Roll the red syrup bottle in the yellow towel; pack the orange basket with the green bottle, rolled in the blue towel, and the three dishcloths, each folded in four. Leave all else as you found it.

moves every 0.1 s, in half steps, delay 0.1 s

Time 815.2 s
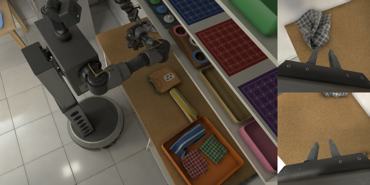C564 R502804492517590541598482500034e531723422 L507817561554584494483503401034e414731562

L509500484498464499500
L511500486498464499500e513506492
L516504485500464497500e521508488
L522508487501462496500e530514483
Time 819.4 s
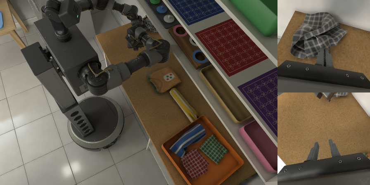C564 R502804492517590541598482500034e531723422 L526829556547581535552507415003e437745544

hold
hold
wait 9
L494510495
L484510488
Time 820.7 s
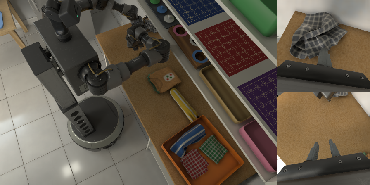C564 R502804492517590541598482500034e531723422 L526829556548580535552506415000e437745544

L476512482
L472516481
L472520481
L472524481
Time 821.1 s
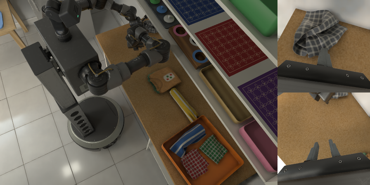C564 R502804492517590541598482500034e531723422 L522829553548580536553506415000e433746547

L470526480
L467530480498502506500
L466532479
L464534478
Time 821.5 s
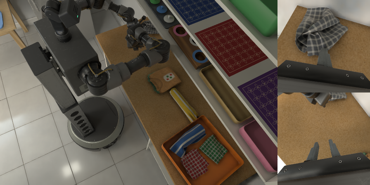C564 R502804491517590541598482500034e531723422 L519829551549579536553506415000e431746548

L462536477
L461540476
L460542477
L458544476
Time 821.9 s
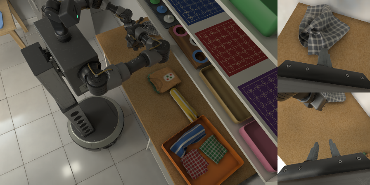C564 R502804491517590541598482500034e531723422 L514829547550578537553506415000e427748551

L456544475
L456546475
L456548475
L456550475
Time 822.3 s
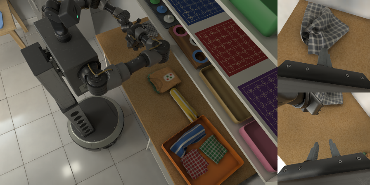C564 R502804491517590541598482500034e531723422 L509829543551578537553506415000e424749552

L453550472
L452552474
L452552474
L452554474
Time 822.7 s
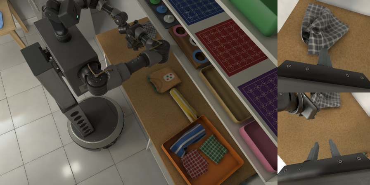C564 R502804491517590541598482500034e531723422 L504829540551577538553506416000e421750553

L455554476
hold
hold
hold
